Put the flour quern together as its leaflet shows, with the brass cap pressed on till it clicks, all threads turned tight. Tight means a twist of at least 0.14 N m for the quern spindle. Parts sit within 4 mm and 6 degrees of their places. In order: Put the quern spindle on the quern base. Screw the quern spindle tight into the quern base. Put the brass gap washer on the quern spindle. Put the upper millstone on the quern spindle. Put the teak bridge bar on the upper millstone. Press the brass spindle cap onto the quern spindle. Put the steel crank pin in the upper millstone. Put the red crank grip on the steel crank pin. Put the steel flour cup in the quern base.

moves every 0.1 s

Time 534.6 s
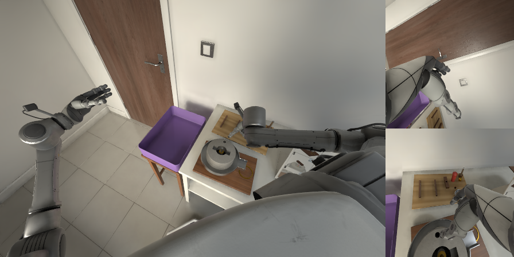C552 R557657364460591513585531543050t511507634i516598635m507547580r489544571e630587301 L414593363590483540534471410104t509510633i525388635m507387635r489387631e398630243

R525513526501518493500t502511500i500492500e488513510
R525513526501518494500t502511500i500490500
R525513526502518493500t502510500i500489500
R525513525502518493500t502509500i500490500
R525513526502517493500t501508500i500489500
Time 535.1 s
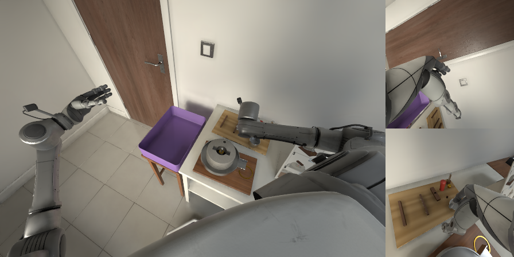C552 R571665378477594525597520514027t514522634i516583635m507547580r489544571e624595305 L414593363590483540534471410104t509510633i525388635m507387635r489387631e398630243

R525513526501517493500t501506500i500489500e482513515
R525513526501518493500t499498500i500497500e480512517
R525513526502518494500t500511497i501486497m500500498r500500498
R524513526502518494500t500499500i500498500m499500500r500499500
R524514526501518493500t500502501m500500501
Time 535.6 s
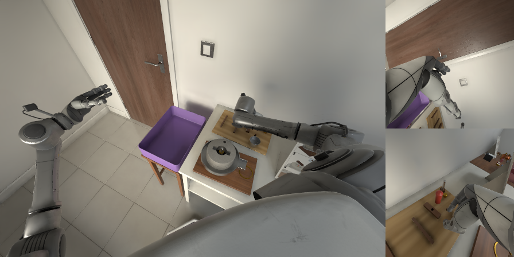C552 R585672393496595531598510483014t515528633i517571635m506547579r489543571e614601312 L414593363590483540534471410104t509510633i525388635m507387635r489387631e398630243

R521516524501517493500t500505499i501496499m500501500r499500500
R517521520502517493500t501519495i502481494m500500497r500500497
R512523514502516494500t500499500i499502500m500500501r500501500
R506522508501513495500i498509503m500500502e467512516
R502515503501508496500m500500502r500500502
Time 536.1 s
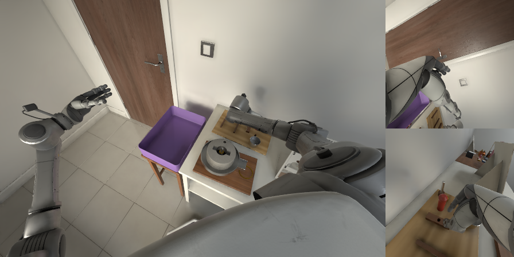C552 R593684402514594530590501457013t515530633i516571635m507547581r489544571e598608321 L414593363590483540534471410104t509510633i525388635m507387635r489387631e398630242

Rt499496501
hold
hold
R499499499
R500504501
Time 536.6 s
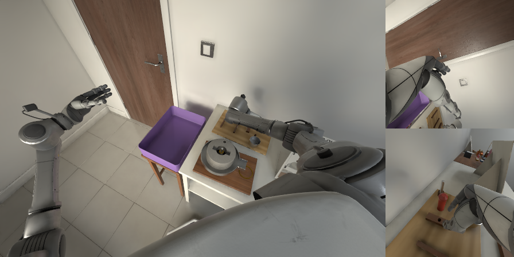C552 R593685402515594531590500456016t515528634i516572636m507547581r489543571e596609322 L414593363590483540534471410104t509510633i525388635m507387635r489387631e398630243

R501512503e484510501
R501517503500501500500e478516499
R501517502e477516498
R501514501e481511500
R501511501e485506501
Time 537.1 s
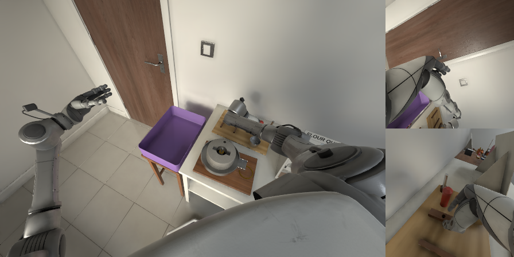C552 R594693404515594530589500455016t515528634i516572636m507547581r489543571e587615321 L414593363590483540534471410104t509510633i525388635m507387635r489387631e398630242

R501509501e488503503
R501509501e488501504
R501507500e490501503
hold
hold
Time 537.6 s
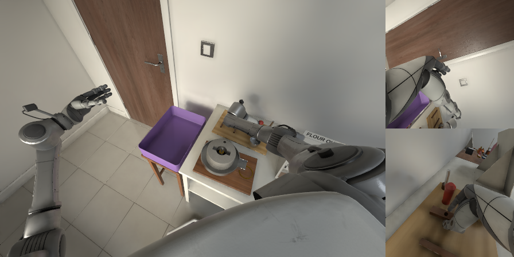C552 R595697405515594530589500455016t515528634i516572636m507547581r489543571e584616322 L414593363590483540534471410104t509510633i525388635m507387635r489387631e398630242

hold
hold
Rt500503500i500496500
Rt501505500i501494500
Ri501494500
Rt501504500i501494500
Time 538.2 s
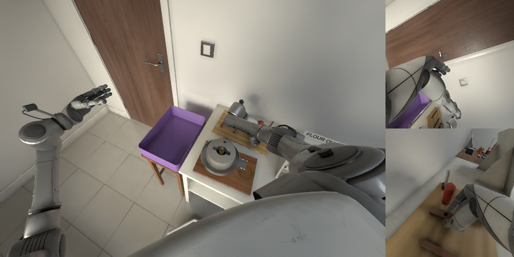C552 R595697405515594530589500455010t515532634i517568636m507547580r489543571e584616322 L414593363590483540534471410104t509510633i525388635m507387635r489387631e398630242

Rt500502500i500496499
Rt500509497i501489496m500500498r500500498
Rt502517494i503483493m500500496r500500497
Rt502520493i503481493r500500497
R499494499t502520494m500500497r500500497
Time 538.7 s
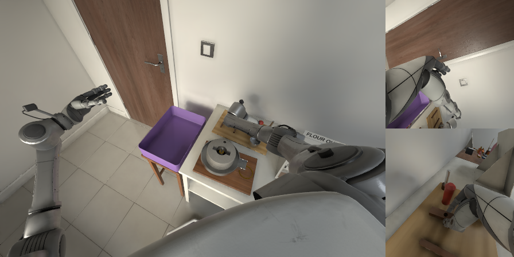C552 R595697405515594530589500455008t516532634i517565635m507547577r489543569e584616322 L414593363590483540534471410104t509510633i525388635m507387635r489387631e398630242

R499487499t502520494m500500497r500500497
R500477498t502520494m500500497r500500497
R500468498t502519494m500500497r500501497
R499462498500497500500t501519494m500500497r500501497
R498461496500492500500t501519494m500500497r500501497
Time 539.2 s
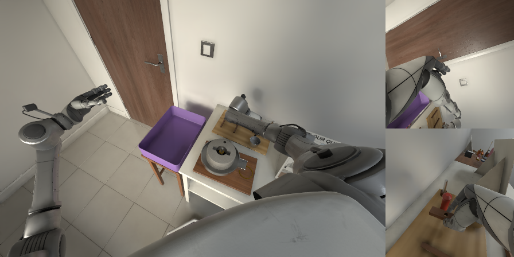C552 R594685404515594531590500457008t516533634i517565635m507548573r489544564e591613321 L414593362590483540534471410104t509510633i525388635m507387635r489387631e398630242

R494463492500486500500t501519494m500500497r500501497e531487490
R488469484500483500500t501519494m500500497e533487486
R482476477500481500500t501519494m500501497r500501499
R476482471500480500500t501519494r500502499
R473485468499480500500t501519494
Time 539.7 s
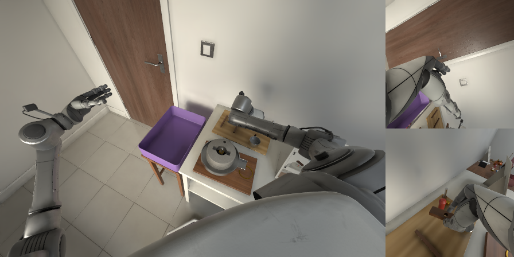C552 R587670396505594534599500485008t516533634i517565635m507549568r489546561e608608312 L414593363590483540534471410104t509510633i525388635m507387635r489387631e398630243

R472486467499480500500t501519494e520493484
R472487467500480500500t501519494e519491486
R472487467500480500500t501519494e517491488
R472487467499480500500t501519494e515491489
R471486467499480501500t501519494e513491491
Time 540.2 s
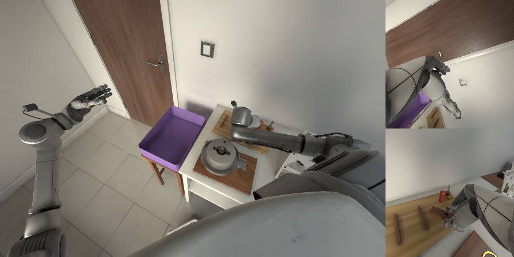C552 R572663380494594534598499521008t516533634i517565635m507549568r489547560e618604304 L414593363590483540534471410104t509510633i525388635m507387635r489387631e398630243

R471486468500480501500t501519494e512491492
R471487467500480500500t501519494e510492494
R472486467500480500500t501519494e509491495
R472487467499480500500t501519494e507493496
R472487468499480501500t501519494e506494496
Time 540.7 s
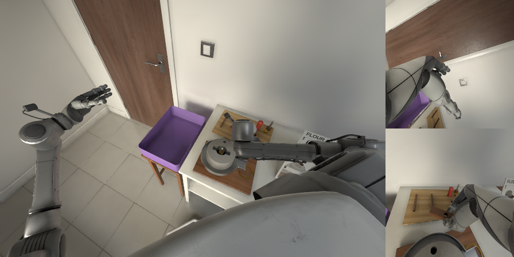C552 R557656363483594530585499553008t516533634i517565635m507549568r489547560e624599300 L414593363590483540534471410104t509510633i525388635m507387635r489387631e398630243

R471487468499480501500t501519494e505494498
R471487467500480500500t501519494e503495500
R471487468500480500500t501519494e502496501
R474492471499480501500t501519494e501497499
R478501476499480501500t501519494e504495498
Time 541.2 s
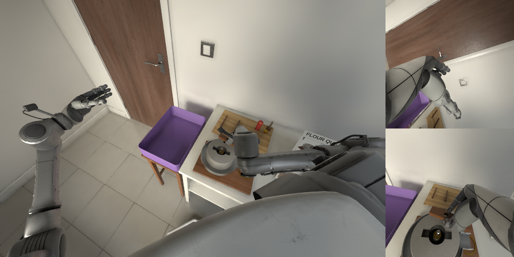C552 R542650348474594521561499579008t516533634i517565635m507549568r489547560e626597300 L414593363590483540534471410104t509510633i525388635m507387635r489387631e398630243

R485510482500482501500t501519494e506493497
R492517489500484500500t501519494
R497516495500489500500t501519494
R499508498t501519494
R499502498499498501500t501519494
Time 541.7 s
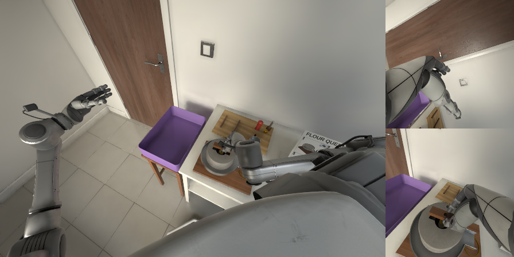C552 R538656343470594515542499591008t516533634i517565635m507549568r489547560e628595298 L414593363590483540534471410104t509510633i525388635m507387635r489387631e398630243

Rt501519494
Rt501519494
Rt501519494
Rt501519494
Rt501519494
R500500500t501519494
Rt501519494
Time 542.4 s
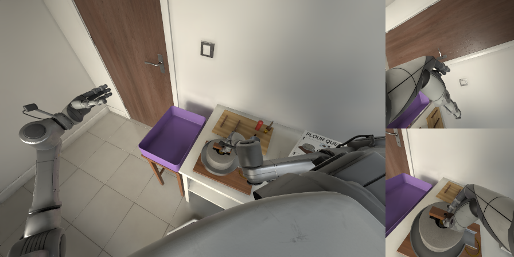C552 R538657343469594514541500591008t516533634i517565635m507549568r489547560e628594298 L414593363590483540534471410104t509510633i525388635m507387635r489387631e398630243

R500499500t501519494
Rt501519494
Rt501519494
R500499499501500500500t501519494
R501500499501501500500t501519494
R501502500501502501500t501519494
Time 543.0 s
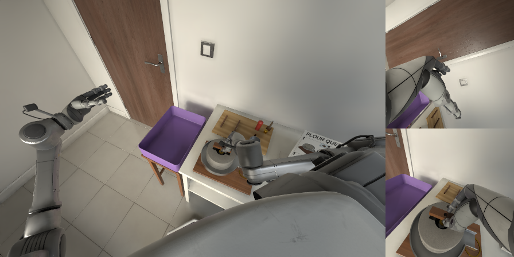C552 R538657343469594515542500591008t516533634i517565635m507549568r489547560e628595298 L414593363590483540534471410104t509510633i525388635m507387635r489387631e398630243

R501503500t501519494
R500504499501501500500t501519494
R499504499t501519494
R499504499t501519494
R500504499t501519494
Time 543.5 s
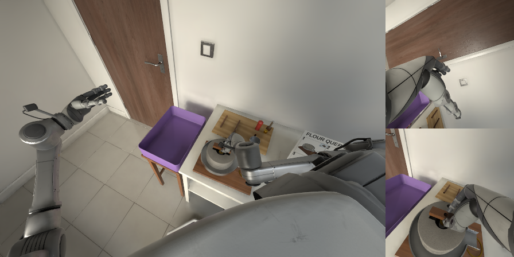C552 R538659344469594516543499590008t516533634i517565635m507549568r489547560e628597297 L414593363590483540534471410104t509510633i525388635m507387635r489387631e398630243

R500505498t501519494
R500505499t501519494
R499504499t500519494
R499504499t500519494
R499504499t500519494
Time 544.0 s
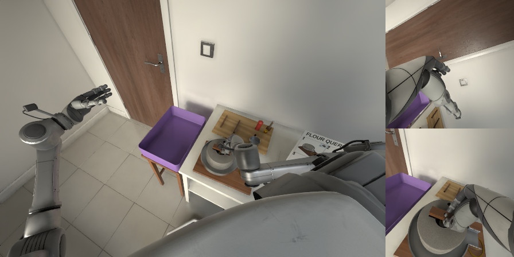C552 R538662344469594516543499590008t516533634i517565635m507549568r489547560e627598296 L414593363590483540534471410104t509510633i525388635m507387635r489387631e398630243

Rt500520494
Rt500520494
Rt500519494
Rt500519494
Rt500519494
R499500499500499501500t500519494
R499502499499499501500t500519494
R499503499t500519494
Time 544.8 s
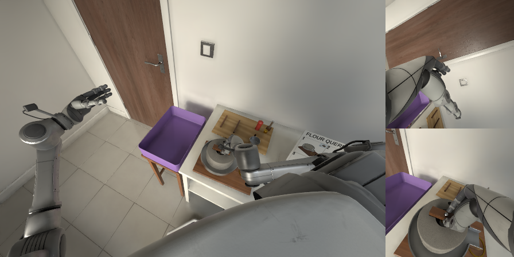C552 R538664344468594515542500591008t516533634i517565635m507549568r489547560e627598296 L414593363590483540534471410104t509510633i525388635m507387635r489387631e398630243

R499503499t500519494
R499504498t500519494e498500503
R499505498t500519494e498501503
R499505499t500519494e498503501
R499504499t500519494
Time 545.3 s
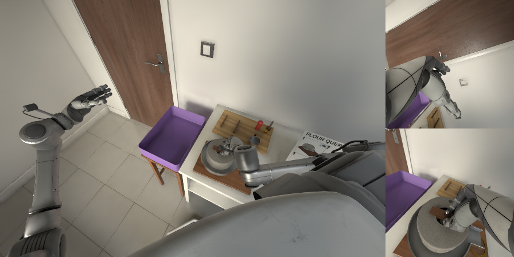C552 R538666343468594515542500591008t516533634i517565635m507549568r489547560e627598296 L414593363590483540534471410104t509510633i525388635m507387635r489387631e398630243

R499502499t500519494
Rt500519494
Rt500519494
Rt500519494
Rt500515496i502486496
Rt500505499i501495499
Rt500499500i500500499
Ri500500499
Rt500499500i500501500
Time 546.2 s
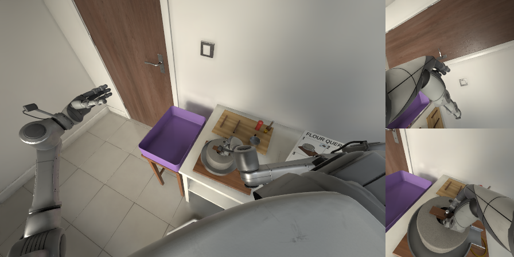C552 R538666344468594515542500591010t516532634i517567635m507549568r489547560e627599296 L414593363590483540534471410104t509510633i525388635m507387635r489387631e398630243

Rt500498500
R500498498t500496500i500502500
R502489498t499495500
R505478497i499502499
R506470496500502500500i499502500m500500501r500499501
